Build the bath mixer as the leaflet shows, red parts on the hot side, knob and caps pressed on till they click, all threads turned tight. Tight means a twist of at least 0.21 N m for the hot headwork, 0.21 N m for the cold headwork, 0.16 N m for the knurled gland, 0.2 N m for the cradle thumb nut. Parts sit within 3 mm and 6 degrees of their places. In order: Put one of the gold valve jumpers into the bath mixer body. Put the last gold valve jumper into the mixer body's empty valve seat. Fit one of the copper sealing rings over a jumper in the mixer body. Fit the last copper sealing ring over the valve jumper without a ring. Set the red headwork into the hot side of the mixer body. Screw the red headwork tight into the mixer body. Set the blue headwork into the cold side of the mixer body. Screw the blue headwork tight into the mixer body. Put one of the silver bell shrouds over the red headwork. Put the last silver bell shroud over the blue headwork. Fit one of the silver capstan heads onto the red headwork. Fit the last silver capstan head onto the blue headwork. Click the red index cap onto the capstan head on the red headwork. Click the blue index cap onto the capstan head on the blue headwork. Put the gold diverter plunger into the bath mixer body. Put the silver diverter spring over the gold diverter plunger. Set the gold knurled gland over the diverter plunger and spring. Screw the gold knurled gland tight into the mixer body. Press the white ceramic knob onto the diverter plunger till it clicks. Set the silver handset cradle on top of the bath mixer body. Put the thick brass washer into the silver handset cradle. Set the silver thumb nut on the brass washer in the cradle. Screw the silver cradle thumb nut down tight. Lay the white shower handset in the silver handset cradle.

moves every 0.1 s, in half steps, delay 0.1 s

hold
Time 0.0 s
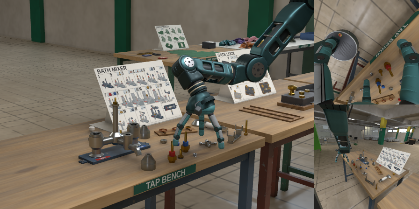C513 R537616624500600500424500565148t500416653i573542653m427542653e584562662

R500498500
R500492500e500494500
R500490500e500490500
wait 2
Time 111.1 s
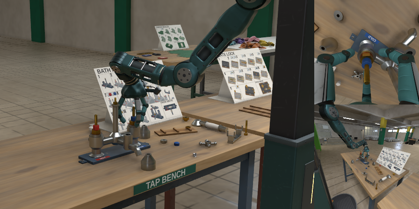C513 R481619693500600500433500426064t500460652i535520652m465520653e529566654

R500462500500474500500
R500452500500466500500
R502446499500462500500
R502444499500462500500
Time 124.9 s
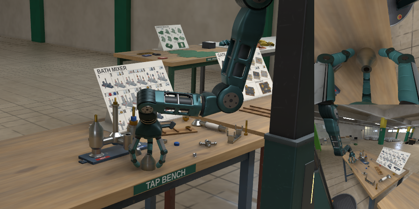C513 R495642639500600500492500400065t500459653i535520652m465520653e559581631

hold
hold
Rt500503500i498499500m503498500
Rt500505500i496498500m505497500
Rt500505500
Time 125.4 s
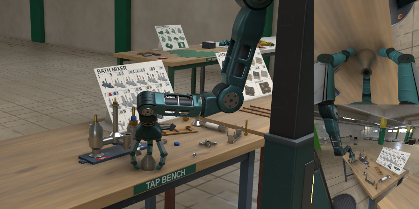C513 R495643639500600500492500400064t500460653i535520652m465520653e559581631

Rt500505500i496498500m505497500
Rt500505500i496498500m505497500
Rt500505500i496498500m505497500
Rt500505500i496498500m505497500
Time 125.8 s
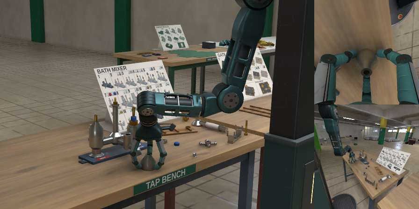C513 R495643639500600500492500400052t500466653i531518652m471517653e559581631

Rt500501500i496498500m501499499
Ri499499500
Rt500506498i494496498m509495497
Rt500512496i487493495m516491494
Rt500517494i482490492m521488491
hold
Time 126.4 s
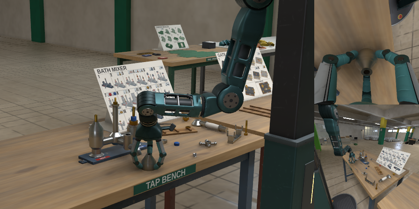C513 R495643639500600500492500400045t500469652i527516652m474515652e559581631

Rm519489492
hold
hold
R501476502
R501450508501500502500
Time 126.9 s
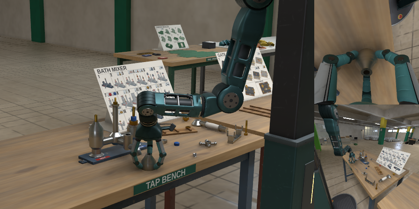C513 R495642639500600500492500400044t500470652i527515652m474515652e559581631

R504426524501502504500
R506416542502506506500
R505416557501508504500
R500420568501508504500
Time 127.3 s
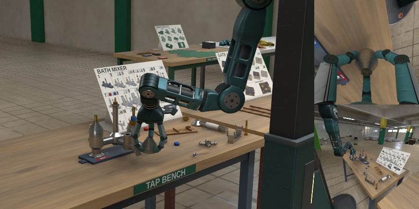C513 R496627645497600501489500401044t500470652i527515652m474515652e561582632

R492428575501508504500
R485434579503510501500
R478438582502510499500
R472442584502508499500
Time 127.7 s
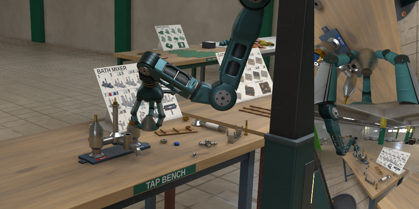C513 R494612661495600502483501401044t500470652i527515652m474515652e556581635

R467448586501508497500
R461454588499508496500
R459460589499508496500
R458468587499508496500
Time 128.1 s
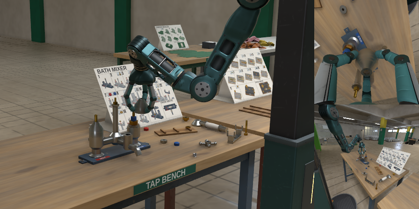C513 R487601679497600501477500403044t500470652i527515652m474515652e542575643

R466486571499508496500
R476502551499506496500
R490508525499504498500
R496502508
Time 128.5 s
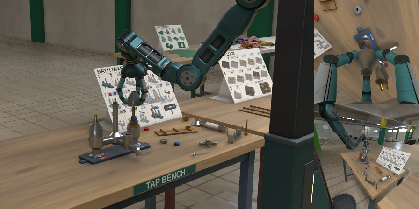C513 R480599693500600499472499404044t500470652i527515652m474515652e531568652

hold
hold
hold
hold
